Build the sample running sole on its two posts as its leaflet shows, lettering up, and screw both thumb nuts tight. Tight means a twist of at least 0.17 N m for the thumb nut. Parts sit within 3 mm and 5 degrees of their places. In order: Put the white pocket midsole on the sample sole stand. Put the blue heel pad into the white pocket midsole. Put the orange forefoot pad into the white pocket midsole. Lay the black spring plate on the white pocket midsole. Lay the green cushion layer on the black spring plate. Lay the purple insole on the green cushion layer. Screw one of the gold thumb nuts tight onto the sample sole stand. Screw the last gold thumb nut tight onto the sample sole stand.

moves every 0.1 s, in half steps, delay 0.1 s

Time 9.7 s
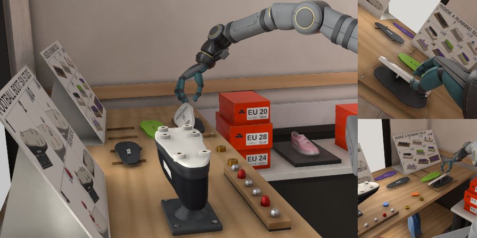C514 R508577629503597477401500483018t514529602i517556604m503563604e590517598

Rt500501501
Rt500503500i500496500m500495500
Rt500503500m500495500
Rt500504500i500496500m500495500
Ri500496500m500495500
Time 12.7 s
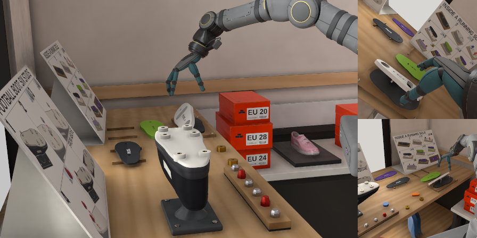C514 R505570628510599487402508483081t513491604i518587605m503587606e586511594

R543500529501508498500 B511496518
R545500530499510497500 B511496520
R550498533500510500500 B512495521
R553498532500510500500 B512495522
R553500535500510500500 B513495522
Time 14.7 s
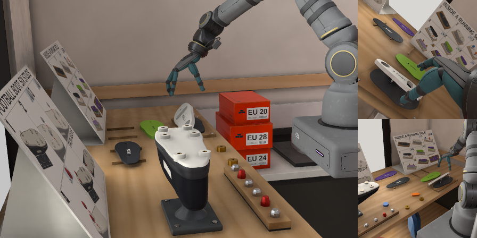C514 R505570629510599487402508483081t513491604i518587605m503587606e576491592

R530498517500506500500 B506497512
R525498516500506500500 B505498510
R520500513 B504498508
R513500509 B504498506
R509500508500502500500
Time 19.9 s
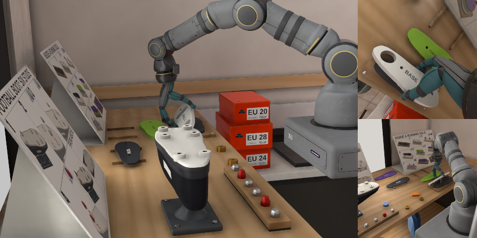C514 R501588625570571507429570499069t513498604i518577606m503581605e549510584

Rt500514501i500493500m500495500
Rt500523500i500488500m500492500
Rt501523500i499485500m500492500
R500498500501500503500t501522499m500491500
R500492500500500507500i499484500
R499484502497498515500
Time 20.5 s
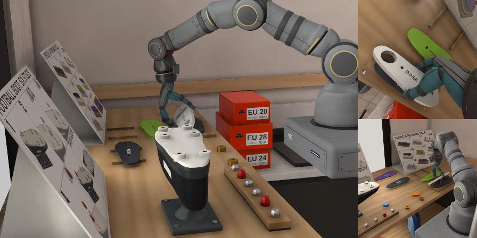C514 R501588625570571507429570499064t513501605i518576605m503579605e549510584

R501474503496496524500
R504470505494496532500
R508470505492494538500
R512472508490494541500
R515474510489494543500
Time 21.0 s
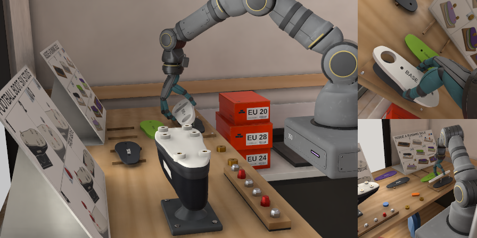C514 R501584626554584506417555495064t513501605i517575606m503578605e556500585

R518476512489494543500
R520482513489494543500
R523486513487494542500
R523490513487496542500
R522490514486496539500
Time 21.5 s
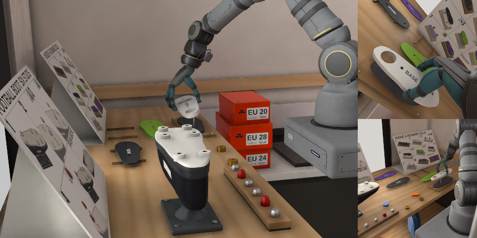C514 R505580628523597500404523486064t513501605i517575606m503578605e570490589

R518492512489496536500
R515494510491496528500
R508496505495498518500
hold
hold
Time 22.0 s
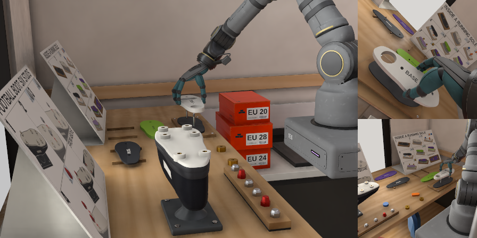C514 R508578630498600493402497483064t513501605i517575606m503578605e579488594

hold
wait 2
R498502499
R499502497
hold
hold
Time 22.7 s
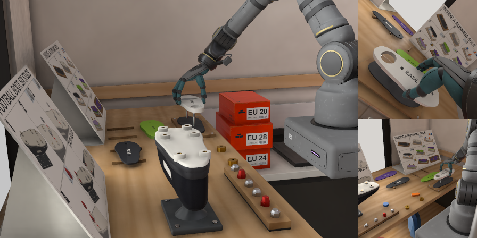C514 R508578630497600492402496483064t513501605i517575606m503578605e579488595

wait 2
R498504499
R498510499498498499500
R498514499
R497514501
R497512501
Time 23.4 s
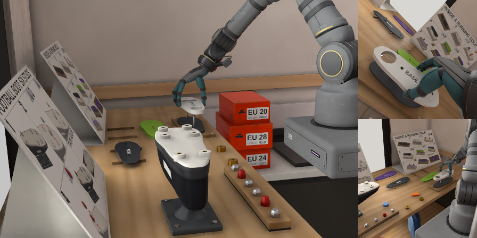C514 R508580630497600492402496482064t513501605i517575606m503578605e578489595

R498512499
R500510500
R500510500
hold
R498508499
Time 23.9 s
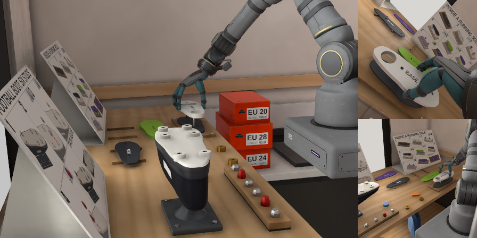C514 R508583630497600492402496482064t513501605i517575606m503578605e577490597

R498510499
R500512500
R500512500
R500512500
R498514499
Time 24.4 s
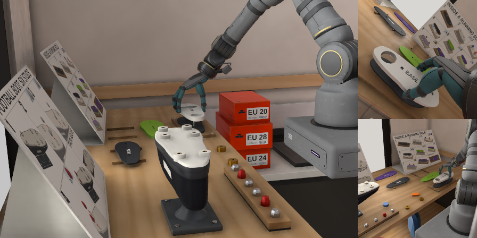C514 R508585630497600492402496482064t513501605i517575606m503578605e577491598

R500514500
R500514500
R500512500
R498512499
R498512499
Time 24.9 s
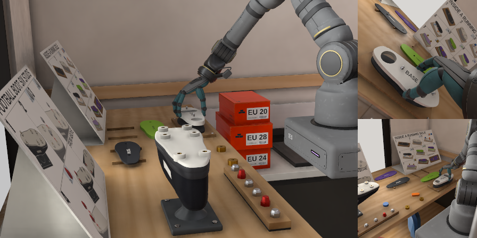C514 R508588630497600492402496482064t513501605i517575606m503578605e576492599

R498512499
R500512500
R500514500
R500514500
R500512500
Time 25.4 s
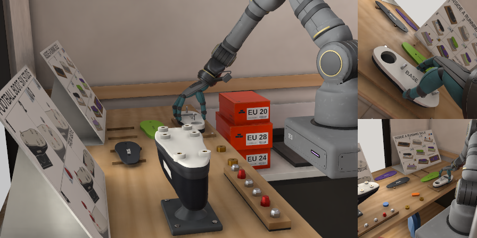C514 R508591630497600492402496482064t513501605i517575606m503578605e575493600

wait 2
R498502499t501521500i500486500
Rt501510500i500493500m500497500
Rt500499500i500501500m500501500
hold
Rt500499500i500502500m500502500
Rt500499500i500502500m500502500
Rt500497500i500503500m500504500
Rt500492499i500509499m500509500
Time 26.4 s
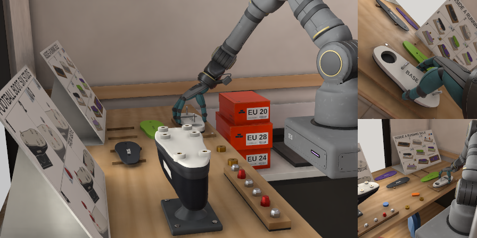C514 R508593630497600492402496482069t513498605i518578606m503581605e575494601

Ri500510499
hold
hold
Rt500499500
hold
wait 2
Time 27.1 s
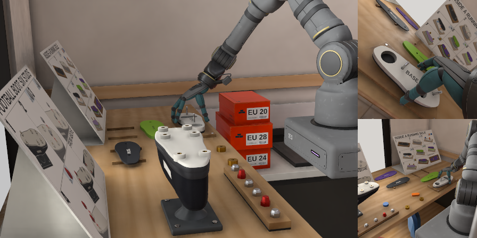C514 R508593630497600492402496482081t513489603i518589604m503589605e575494601

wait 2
R498488499
R501470496498500499500
R498456484496498499500
R498450467492494497500
R494456443488488497500
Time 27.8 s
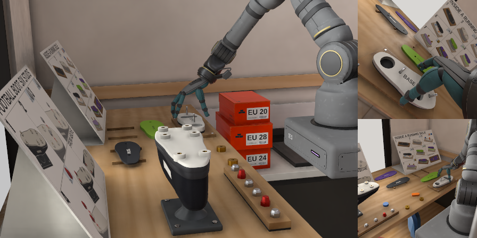C514 R507587628498599490402496481081t513489603i518589604m503589605e576492599

R492464421483484493500
R489478400478482493500
R489492385475480491500
R489502375473478490500
R486506371472476489500
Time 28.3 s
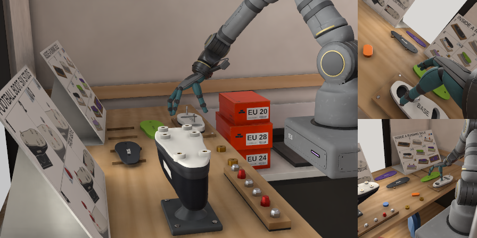C514 R506581607505597475405497469081t513489603i518589604m503589605e576489593

R487506370473476487500
R486506371473476487500
R487506370474476485500
R486506371474476485500
R487506370475476484500
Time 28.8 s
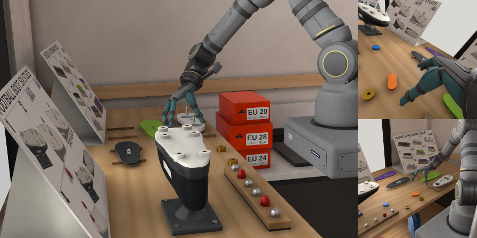C514 R503583576522588458412499452081t513489603i518589604m503589605e570491590

R486506371475478484500
R487506370476478482500
R487506370476478482500
R487506377479478481500
R488506387480480482500
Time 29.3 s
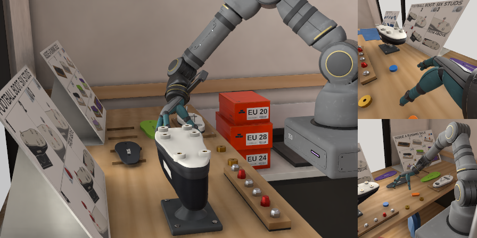C514 R501584546542575448423500437081t513489603i518589604m503589605e560498587

R490506402485484486500
R492504421488488490500
R495502449491492492500
R498500474
hold
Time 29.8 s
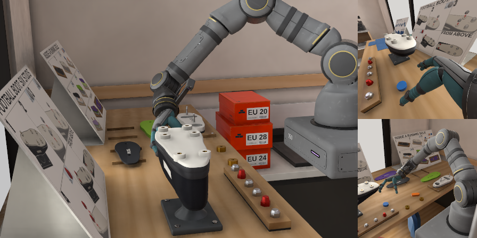C514 R500584527555564447430500428081t513489603i518589604m503589605e550506582

hold
hold
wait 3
R499500504
hold
hold
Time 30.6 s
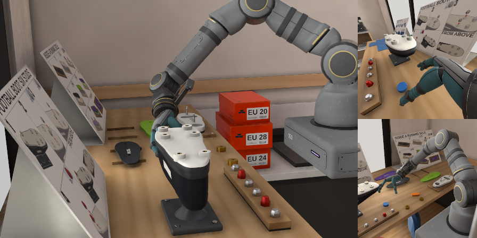C514 R499585527555564447430500428081t513489603i518589604m503589605e550507581

R500498500
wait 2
Rm500499500
Ri498500500m500484499
Ri497500500m500460486
Ri496500500m502452466
Rm502467461
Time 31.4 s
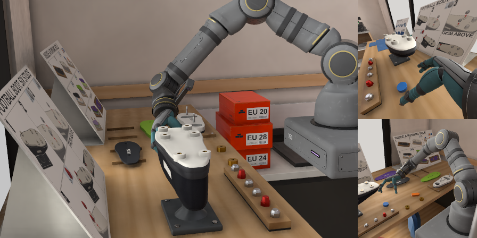C514 R499584527555564447430500428077t513490603i516589604m503569603e550507582

hold
hold
Rm500499496
Ri500499500m500500498
R505508496t500506501i499494501e498498492
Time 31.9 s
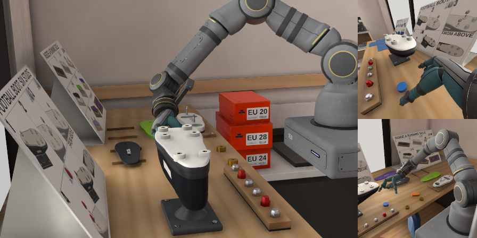C514 R499584527555564447430500428060t513490603i513589604m505536564e550507582

R513518487t500511501i499489501
R523532479t500512501i500489500
R529540474502500501500t500512500
R532542473i500496499
R529538474t500508500i500496500m500500499
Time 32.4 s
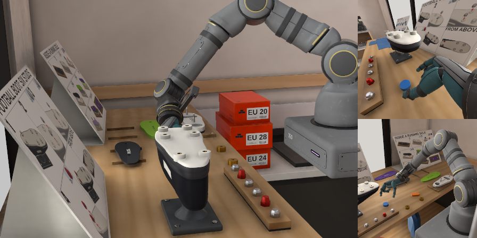C514 R503590524555564447430500428040t513503605i513574606m505537563e549507580

R523530479t500502500i500498500
R517524485t500504500i500495500
R508514491t501512499i501487499m500500498
Rt500502500i500497500m500500501
Rt500497500i500504500m500500501
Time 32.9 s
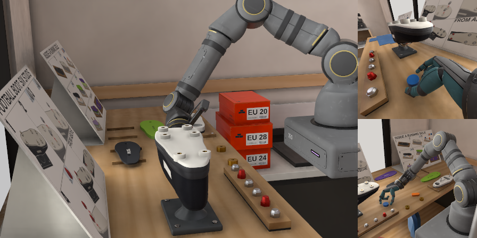C514 R508596519555564447430500428027t513512604i513566605m505537561e548509580

Ri499507500
hold
Rt500501500i500499500
Rt500506500i500495500
hold
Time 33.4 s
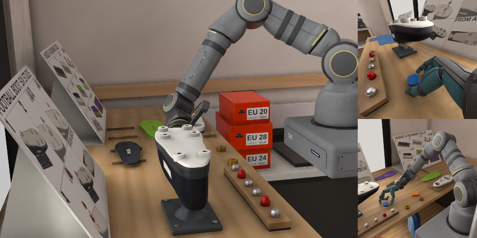C514 R508597519555564447430500428030t513510604i513568605m505537562e548509580

Rt500505500i500495500
Rt500504500i500495500
Rt500504500i500495500
Rt500504500i500495500
Rt500504500i500495500
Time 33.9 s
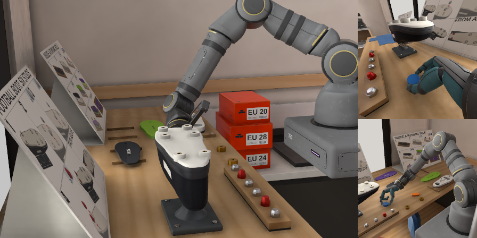C514 R508597519555564447430500428018t513518605i513561605m505537562e548509580

Rt500501500i500499500
Rt500505499i501495499m500500499
Rt500510498i501490498m500500497
Rt500512497i501488497
Rt501513497i501487497m500500497
Rm500500497
hold
Rm500500497
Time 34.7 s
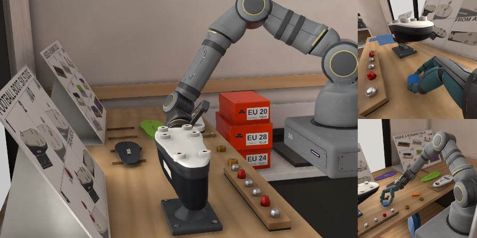C514 R508597519555564447430500428016t513520604i513559605m505537558e548509580

hold
hold
R492486512499498502500m500500498
R485472523499496502500
R481462536502492501500
R484462542503484502500m500501499
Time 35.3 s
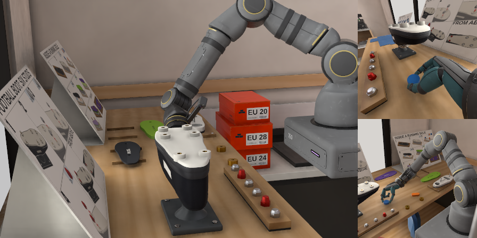C514 R506594521555565448431500427016t513519604i512559605m505537554e548509580

R493468548504476505500
R501474553504468508500
R513482556506462509500
R520488556506458509500
R524492554505456511500
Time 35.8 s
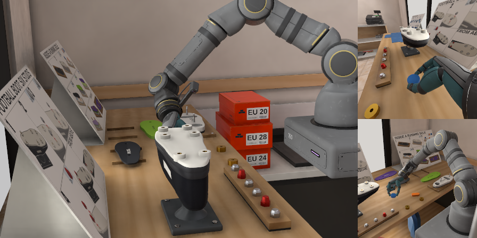C514 R507588533562570464449500414016t513520604i512559605m505538553e549507581

R524494554505454511500
R526496555505454511500
R526496555505454511500
R526496555502454511500
R526494555501454513500
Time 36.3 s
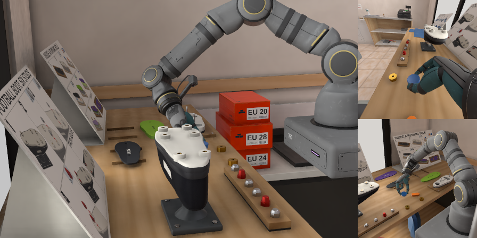C514 R513587547564576489483500401016t513520604i512559605m505538553e549508581

R526494555501454510500
R525494557501454510500
R520496556500454507500
R518496557499454504500
R513496556501454503500
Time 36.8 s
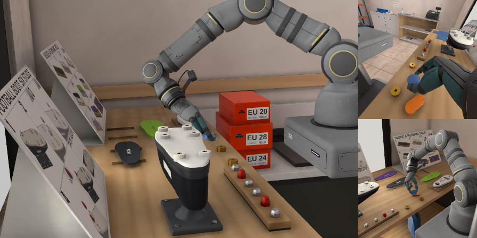C514 R518586561557581511519500402016t513520604i512559605m505538553e549507582

R509494556500454500500
R504494555501454498500
R500496558502454497500
R496496557504454493500
R492496557507454493500
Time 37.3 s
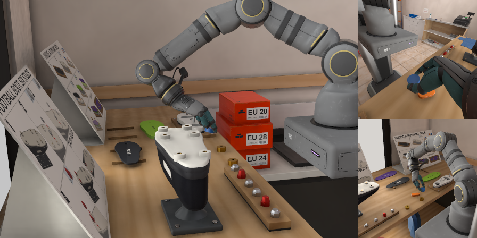C514 R519585575549581531553500415016t513520604i512559605m505538553e548509581

R490498556508454491500
R488498554510454492500
R488498554510454492500
R487496556510454492500
R488496554512456493500
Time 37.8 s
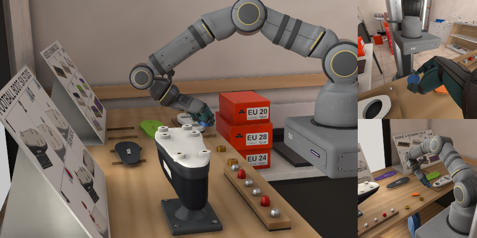C514 R516584588539576552580500440016t513520604i512559605m505538553e545514579

R487496556512456493500
R488496554513454494500
R488496554513454494500
R490498551512458496500
R491498547511462498500
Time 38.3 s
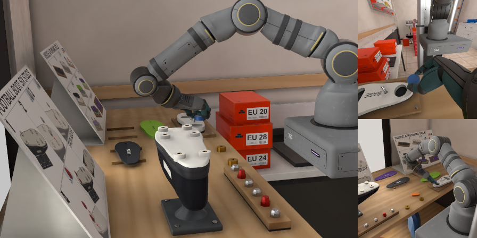C514 R513583602521568570596500471016t513520604i512559605m505538553e544514576

R494498539508468498500
R494496532507476500500
R495498518504486501500
hold
R499500502500498500500
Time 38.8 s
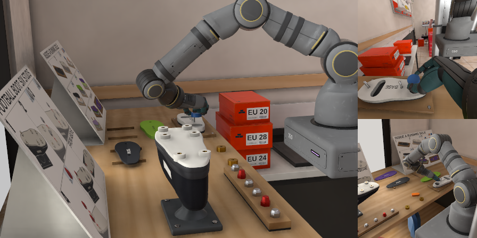C514 R511583609507564576600500491016t513520604i512559605m505538553e546511575

hold
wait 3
R500502500
R502506501
R502510501
R502512501
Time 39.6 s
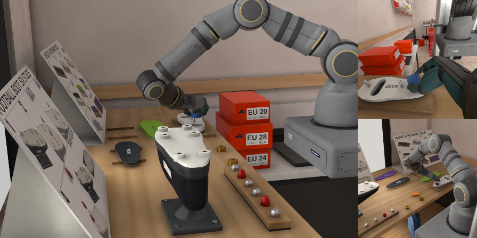C514 R511584609507564576600500491016t513520604i512559605m505538553e546511575

R500514500
R500514500
R500514500
R500512500
R500512500
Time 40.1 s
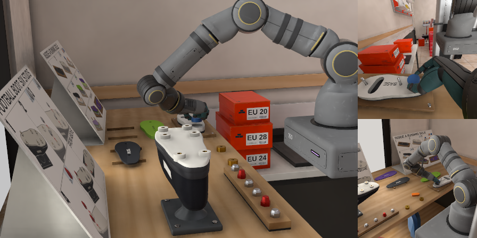C514 R511587609507564576600500491016t513520604i512559605m505538553e545513575

R500512500
R500514500
R500514500
R500512500
R500510500
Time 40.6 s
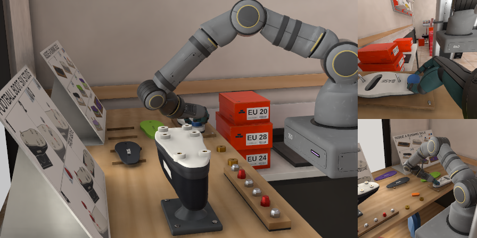C514 R511590609507564576600500491016t513519604i513559605m505538553e544515575

R500500500
R499498502t499512497
hold
hold
hold
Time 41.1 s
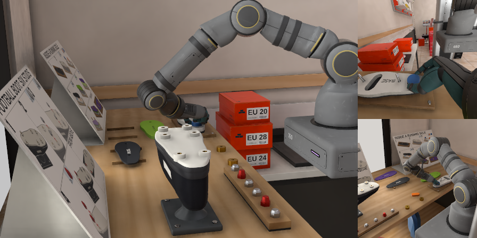C514 R511590609507564576600500491016t513519604i513559605m505538553e544515575

hold
Rt500510498i502489498
Rt500504499i501495499
Rt500499500i499500500
Rt500499500i499501500
Rt500499500i500502500
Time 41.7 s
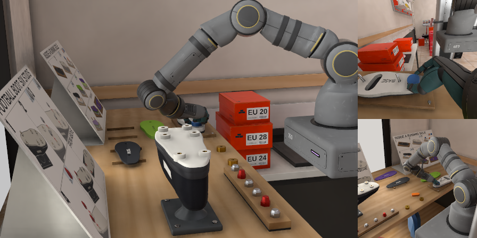C514 R511590609507564576600500491018t513518604i513559605m505538553e544515575

Rt500498500i500503500
Rt500496500i500504500
Ri500504500
Rt500498500
Ri500501500
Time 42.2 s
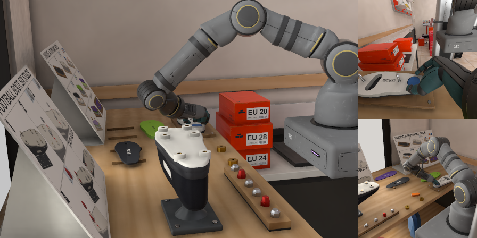C514 R511590609507564576600500491024t513515604i512564605m505538553e544515575

Rm500499504
Rm500500505
R500498500m500500505
Rm500500505
Rm500499504
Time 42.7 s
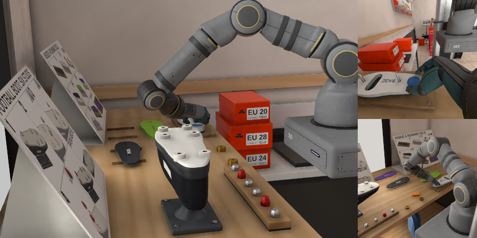C514 R511590609507564576600500491025t513514604i512565605m505537558e544515575

hold
hold
R501484498500502500500t500496500i500504500m500500501
R502468497500504500500t500490500i500510500
R504460493497510501500t500485500i500514500
R506462487494516501500
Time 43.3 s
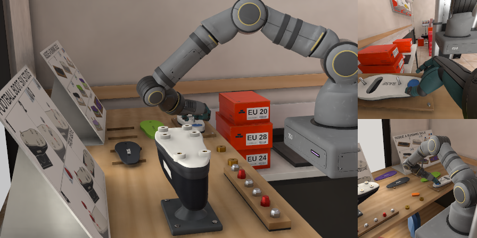C514 R512586609508564576599500490034t513508605i512572606m505536562e545513575

R509468479494526501500
R510474473493532500500t500498500
R513484470492538502500
R515494467491542503500
R516498468491544503500
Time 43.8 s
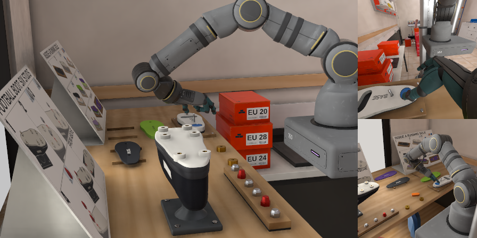C514 R514580603524569569594501467047t513499605i512579605m505536562e546512577

R516500465491544503500
R516500465491544503500
R516498465491544506500
R515498467491544506500
R514498468493542507500
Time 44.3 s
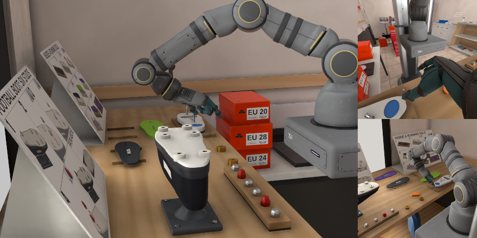C514 R519580594542574552577500437047t513499605i512579605m505536562e546512580

R511500469493542507500
R508498469493544507500
R501498469493544507500
R497498472495544508500
R490498475493544510500
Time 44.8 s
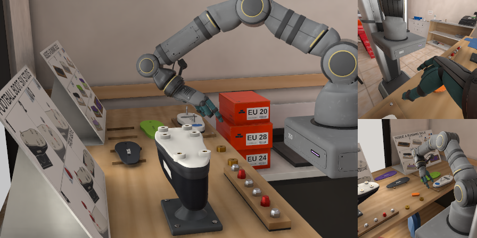C514 R521580586552579532552500414047t513499605i512579605m505536562e549509584

R488498475495544511500
R482500476496544509500
R478498476496544509500
R476500475496544509500
R475498476498542511500
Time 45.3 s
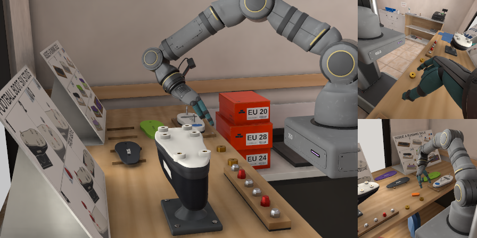C514 R517580579553584511519500402047t513499605i512579605m505536562e552506587

R475498476498542511500
R475498476500542512500
R475500476501544510500
R475498476501544510500
R477498477501540510500
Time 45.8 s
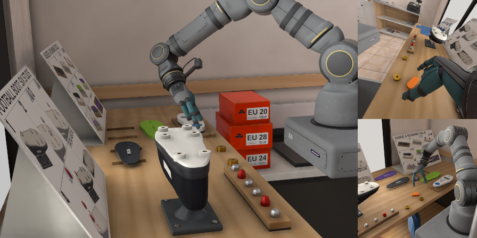C514 R511580573547588493485500401047t513499605i512579605m505536562e556502589

R480498480502536508500
R484500485503528507500
R486500488501522506500
R493500493499514504500
hold
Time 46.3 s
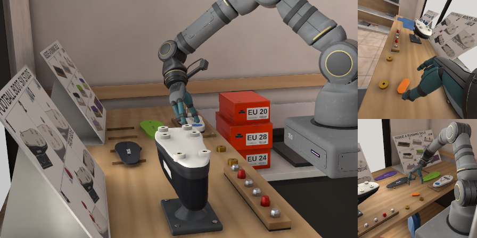C514 R507581569539591484461500408047t513499605i512579605m505536562e560497588

R498498499
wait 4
R500500500
R501500498
hold
hold
hold
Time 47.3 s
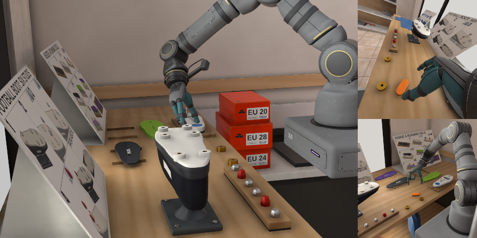C514 R507580568538591483460500408047t513499605i512579605m505536562e561497588

R504516498
R509532497501502498500
R515548495501504498500
R515554495
R515554495500504500500
